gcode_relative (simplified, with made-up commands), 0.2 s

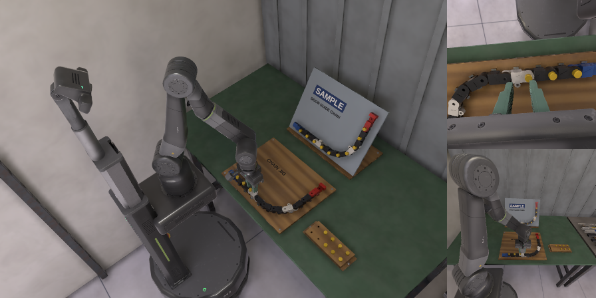R 268 -266 70, 1 1 -100, 0 100 1, 26. Base. Camera -204 -1047 1393, 29 59 -76, 80 -59 -15

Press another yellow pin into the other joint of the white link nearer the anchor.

G91 G1 X11.1 Y-39.2 Z0.7
